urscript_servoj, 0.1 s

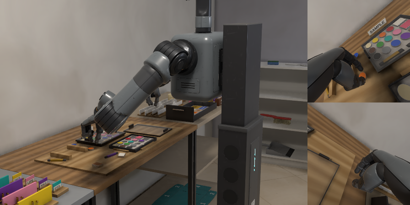R joints -9 57 -5 121 34 -63 35, 511 -386 131, 1 -1 -100, 100 -9 1, 16, tips 17 30 124, 25 63 124, 6 63 124, -13 40 67. L joints 27 44 -60 112 9 -72 74, 532 107 56, 0 0 -100, -100 -4 0, 6, tips 17 -30 123, 25 -62 125, 6 -43 74, -13 -40 67. Torso joints 670. Base. Camera -609 1496 611, 50 -84 -21, -86 -51 -1
servoj([-0.1508, 0.9926, -0.0909, 2.1039, 0.5949, -1.1031, 0.6093]) # right
rq_move(212) # right
set_thumb([0.017, 0.030, 0.124]) # right
set_index([0.025, 0.063, 0.124]) # right
set_middle([0.006, 0.063, 0.124]) # right
set_ring([-0.013, 0.040, 0.067]) # right
servoj([0.4660, 0.7752, -1.0402, 1.9562, 0.1575, -1.2542, 1.2919]) # left
rq_move(239) # left
set_thumb([0.017, -0.030, 0.123]) # left
set_index([0.025, -0.062, 0.125]) # left
set_middle([0.006, -0.043, 0.074]) # left
set_ring([-0.013, -0.040, 0.067]) # left
set_torso([0.670])
set_base([0.000, 0.000, 0.0000])

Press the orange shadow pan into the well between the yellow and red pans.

servoj([-0.1510, 0.9921, -0.0911, 2.1028, 0.5951, -1.1020, 0.6086]) # right
set_thumb([0.017, 0.031, 0.124]) # right
set_ring([-0.013, 0.040, 0.066]) # right
servoj([0.4550, 0.7831, -1.0358, 1.9096, 0.1552, -1.1960, 1.2815]) # left
set_thumb([0.017, -0.031, 0.123]) # left
set_middle([0.006, -0.043, 0.075]) # left
set_base([0.000, 0.000, -0.0005])
